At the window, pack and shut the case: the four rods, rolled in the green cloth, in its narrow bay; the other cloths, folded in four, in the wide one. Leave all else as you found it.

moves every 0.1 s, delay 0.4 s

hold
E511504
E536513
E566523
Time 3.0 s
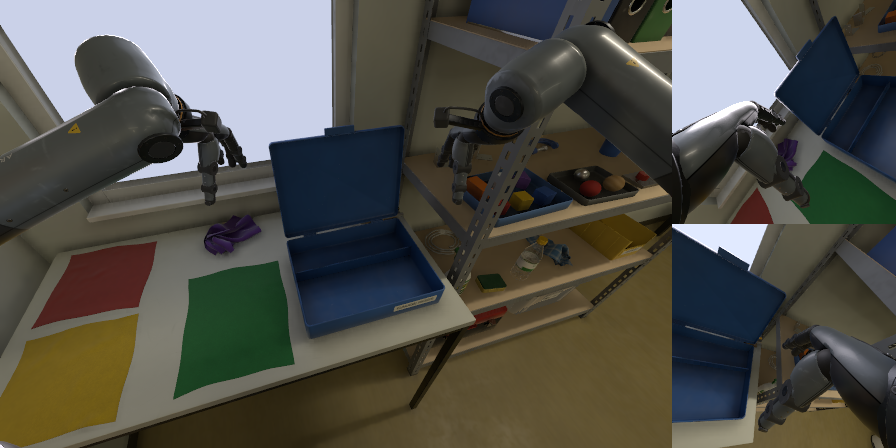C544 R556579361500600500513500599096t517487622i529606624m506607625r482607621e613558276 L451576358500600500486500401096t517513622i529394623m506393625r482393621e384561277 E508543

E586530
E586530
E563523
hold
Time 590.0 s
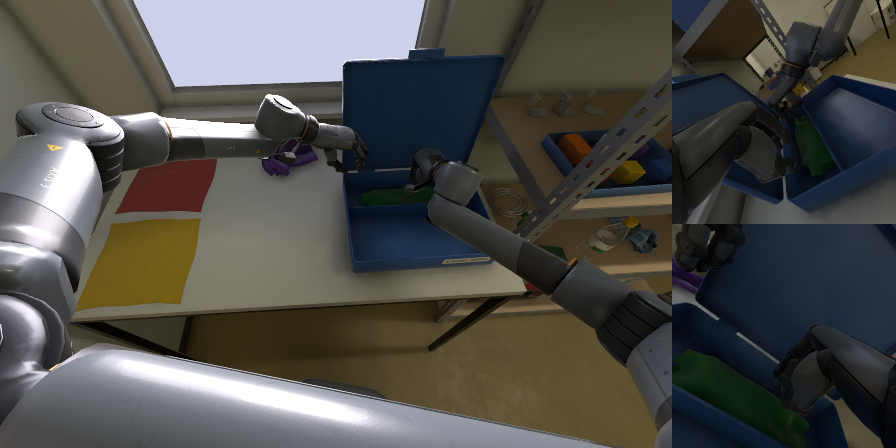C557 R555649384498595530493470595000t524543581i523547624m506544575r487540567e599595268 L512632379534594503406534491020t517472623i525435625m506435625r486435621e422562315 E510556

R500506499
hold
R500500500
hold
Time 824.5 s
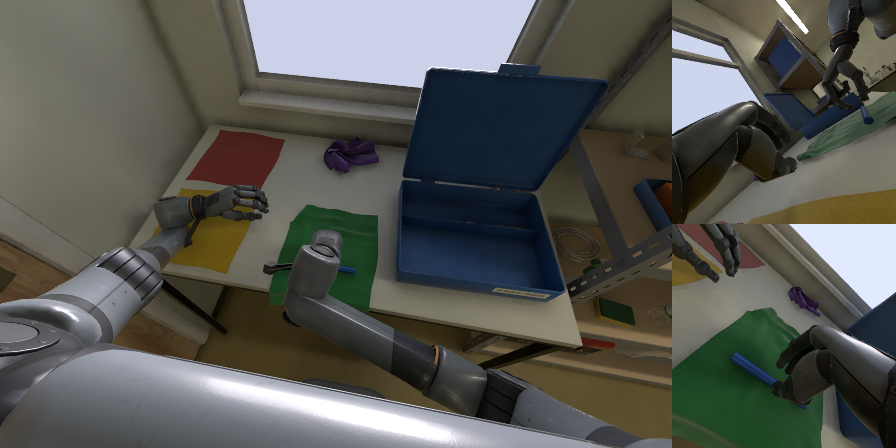C557 R493660327501600504518496598020t516528624i525565624m506565625r487540567e562621248 L451657363579559514442581489022t517472624i525434625m506434625r486434621e421604289 E510556

R530480512t500487500i501513500m500513500
R532483512e521496502
R534486512
R535489512i500502500
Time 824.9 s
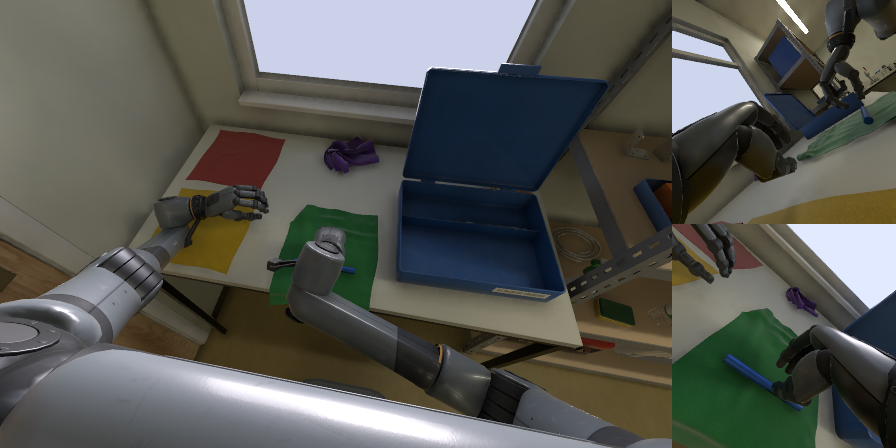C557 R497657329501600504518495598024t516526624i525567624m506568625r487540567e564621249 L451657363579559514442581489022t517472624i525434625m506434625r486434621e421604289 E510556

R535492512500499500500
R536492511501499500500
R536493511
R536494511501500500500e522493496
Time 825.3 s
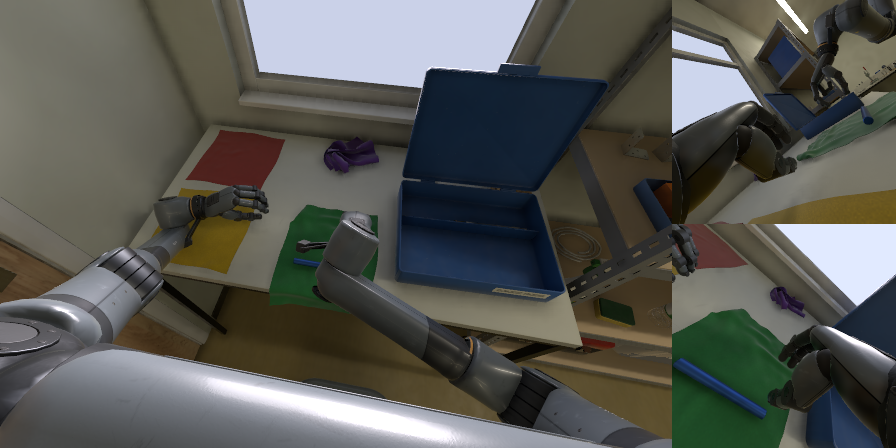C557 R511650334501600504518496598046t516515624i526578624m506578625r487540567e572619249 L451657363579559514442581489022t517472624i525434625m506434625r486434621e421604289 E510556

R536495511e523492496
R537496511501499500500
R537496510
R537497509
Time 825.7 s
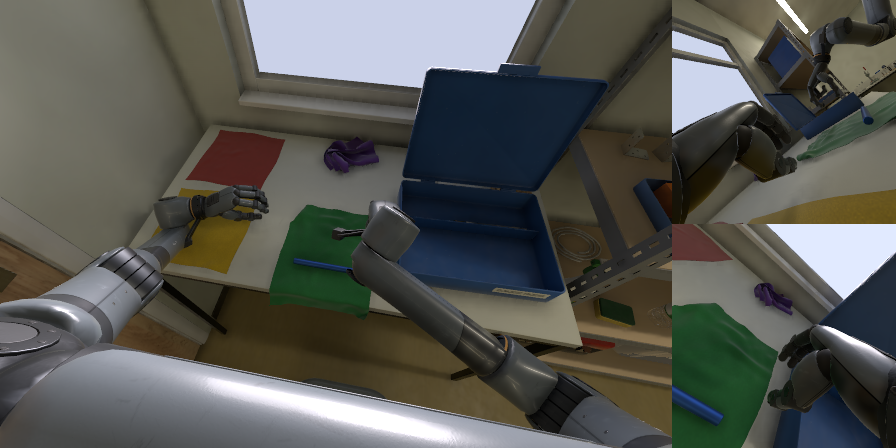C557 R526647339500600505517495598047t516515624i526579624m506579625r487540567e581617247 L451657363579559514442581489022t517472624i525434625m506434625r486434621e421604289 E510556

R537498509
R537500509
R537501510501500500500
R537502510e518489496
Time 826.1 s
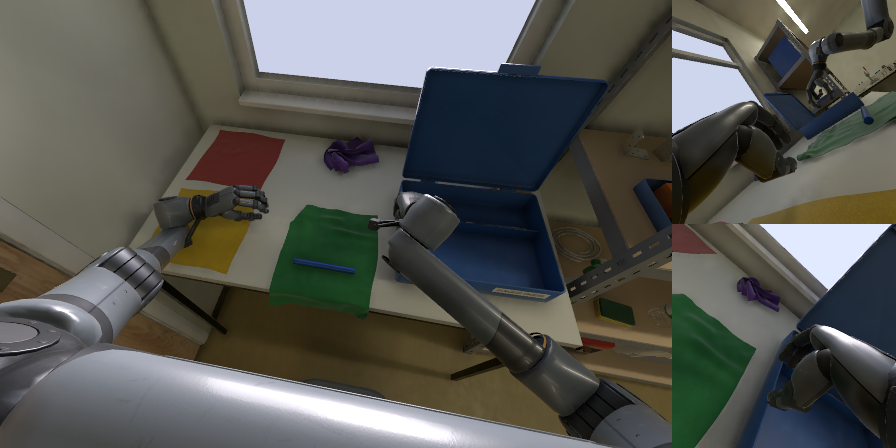C557 R542645343500600506516494599047t516515624i526579624m506579625r487540567e590614244 L451657363579559514442581489022t517472624i525434625m506434625r486434621e421604289 E510556

R537503509e517489497
R537504508
R537506507
R535509507500499499500
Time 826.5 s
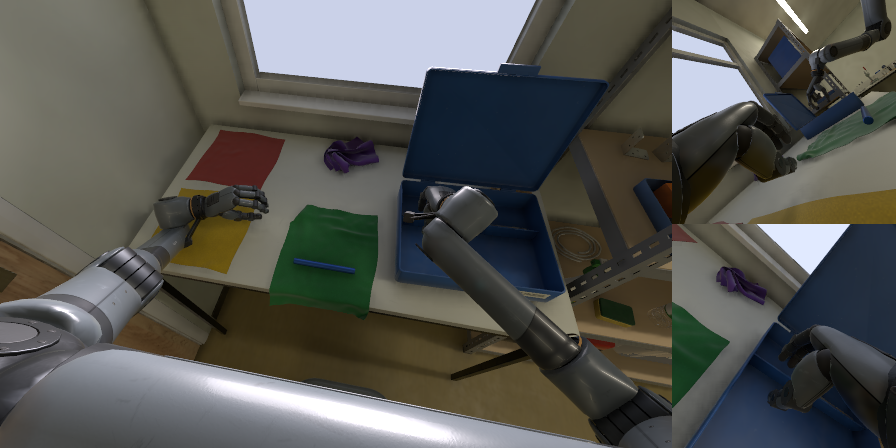C557 R558646347500600506515494599047t516515624i526579624m506579625r487540567e597611242 L451657363579559514442581489022t517472624i525434625m506434625r486434621e421604289 E510556

R530517503
R523524500
R513528498
R505527498
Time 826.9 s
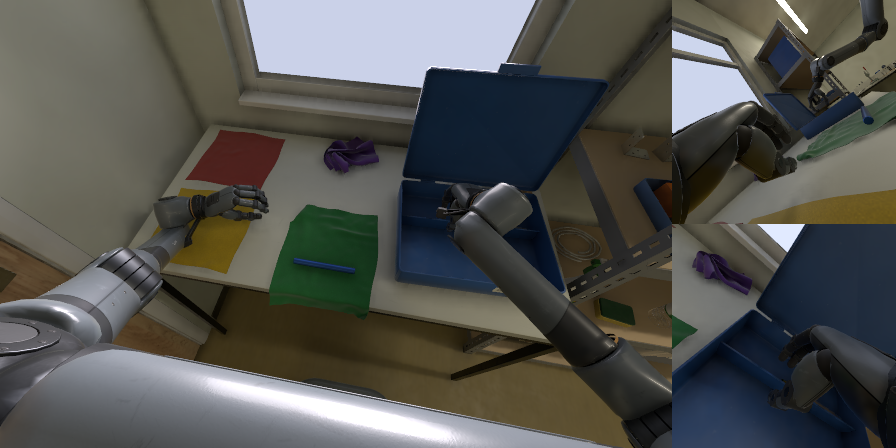C557 R574648351500600506515494599047t516515624i526579624m506579625r487540567e604606240 L451657363579559514442581490022t517472624i525434625m506434625r486434621e420604289 E510556

R501522498
R500515499
R500508500
hold
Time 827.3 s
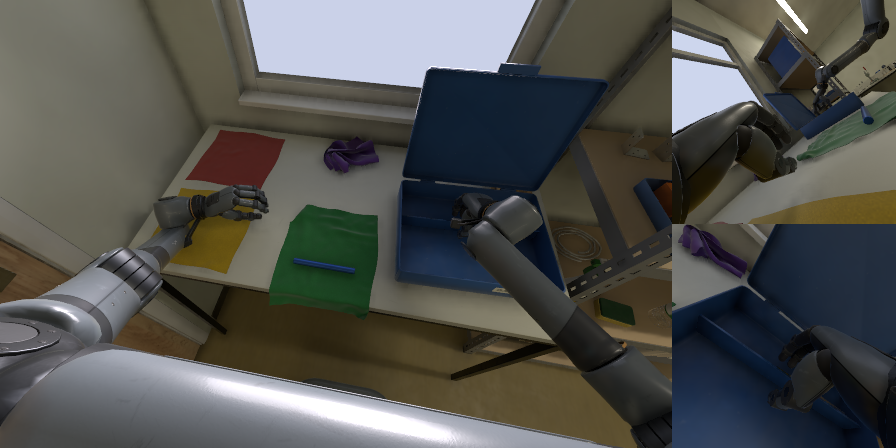C557 R582657351500600506514494599047t516515624i526579624m506579625r487540567e605606238 L451657363579559514442580489022t517472624i525434625m506434625r486434621e420604289 E510556

hold
hold
R499500499
R500501499
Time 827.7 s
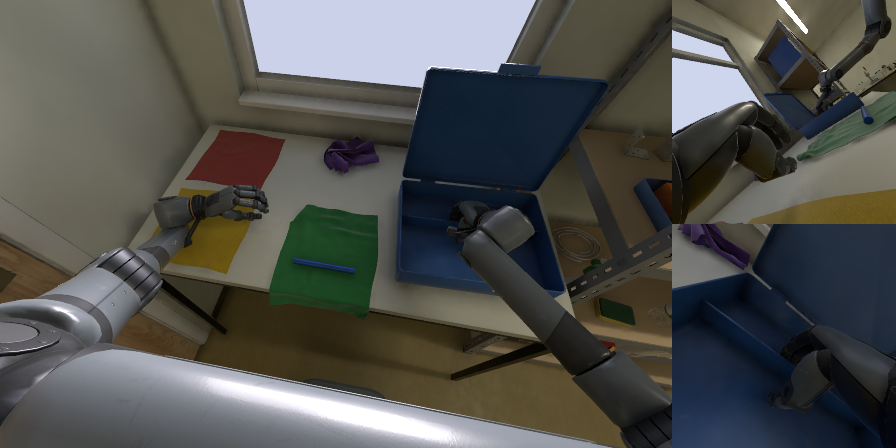C557 R583664351501600506515494599047t516515624i526579624m506579625r487540567e603608237 L451657363579559514442581489022t517472624i525434625m506434625r486434621e420604289 E510556

R500502499
R500502499
R500502499
R500502499
R500502500
R500502500
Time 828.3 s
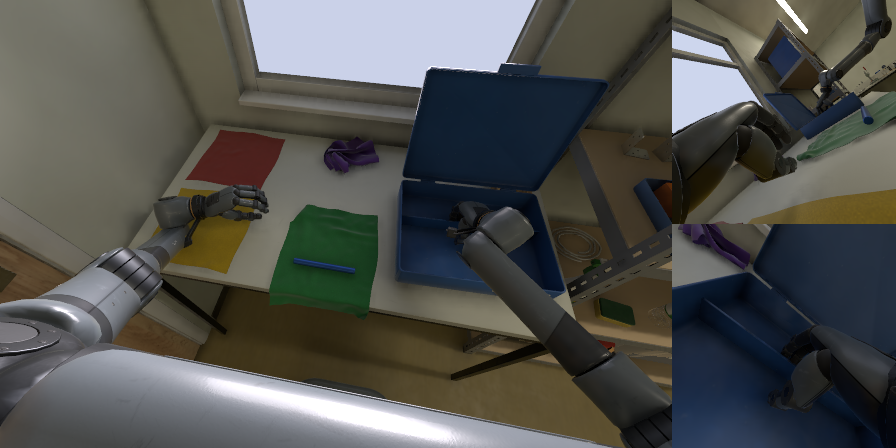C557 R582664350501600506515493599047t516515624i526579624m506579625r487540567e603608237 L451657363579559514442581489022t517472624i525434625m506434625r486434621e420604289 E510556

hold
hold
hold
hold
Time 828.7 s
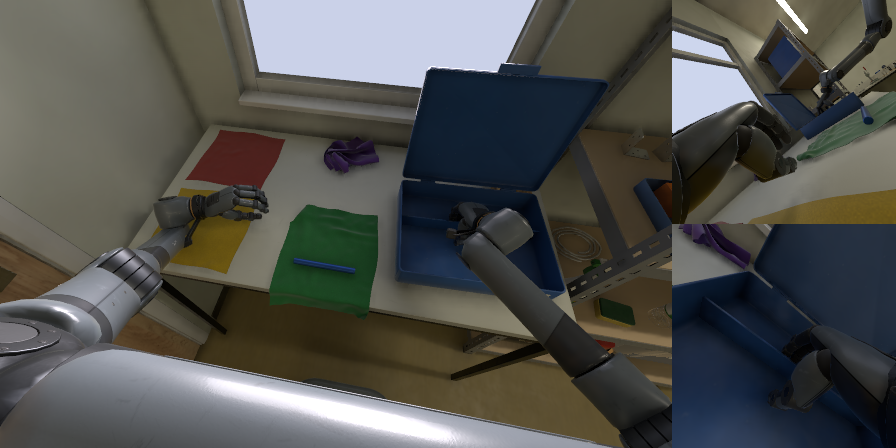C557 R582665350501600507515493599048t516515624i526579624m506579625r487540567e603608237 L451657363579559514442581490022t517472624i525434625m506434625r486434621e420604289 E510556

hold
R500501500
R501501501m500498499
R501501502
R501500503
R500500503
R500500503
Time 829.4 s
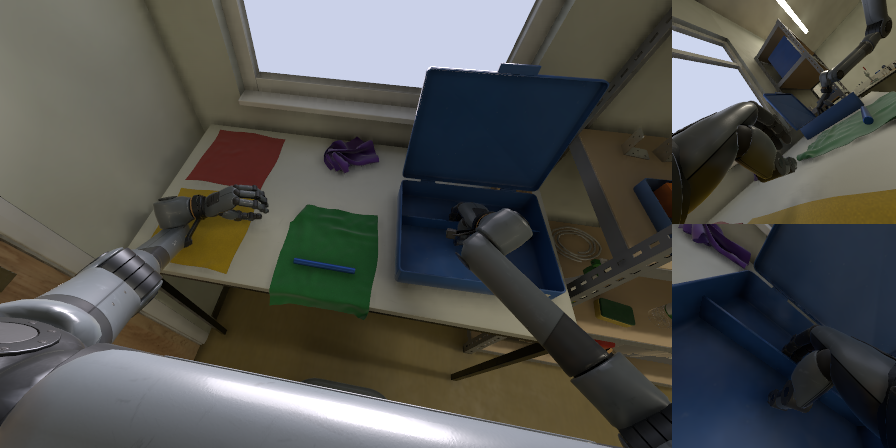C557 R582665350501600507515493599048t516515624i526579624m506580625r487540567e602608237 L451657363579559514442581489022t517472624i525434625m506434625r486434621e420604289 E510556

R500500504m500500501
R501501504m500501501
R501501504
R501501503m500502501
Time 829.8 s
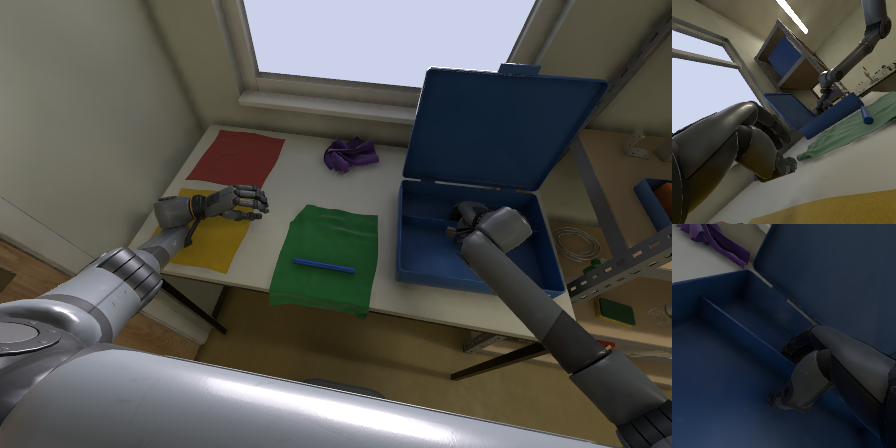C557 R583665352501600506515494599047t516515624i526579624m506578624r487540567e602608238 L451657363579559514442581489022t517472624i525434625m506434625r486434621e420604289 E510556

R501502503m500503501
R501502503
R501502503m500504501
R501502504
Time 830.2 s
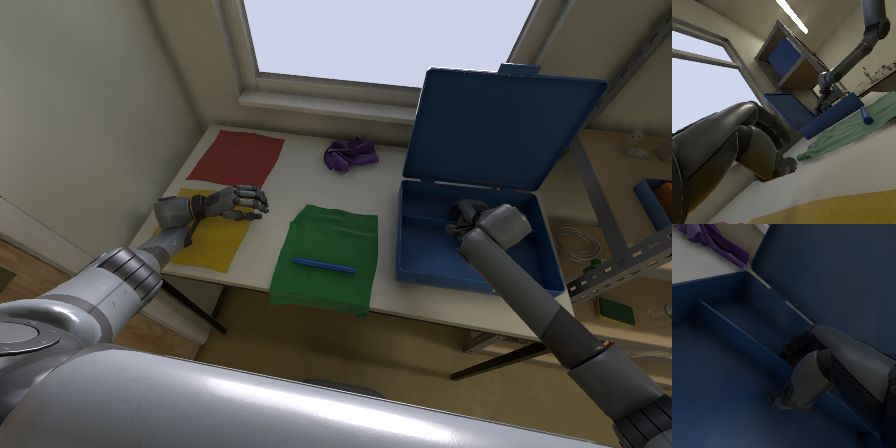C557 R583665353501600507515493599047t516515624i526579624m506577624r487540567e602608239 L451657364579559514442581490022t517472624i525434625m506434625r486434621e420604289 E510556

R501502504m500504502
R501502503
R501502502
R501501502
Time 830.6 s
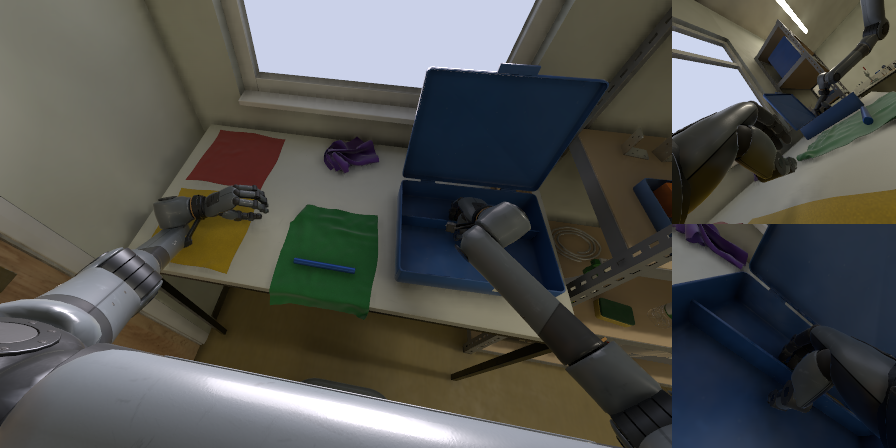C557 R583665355501600507515493599047t516515624i526579624m506578624r487540567e602608241 L451657364579559514442581490022t517472624i525434625m506434625r486434621e420604289 E510556

Rm500499500
R500500501m500498499
hold
R500501500m500498499
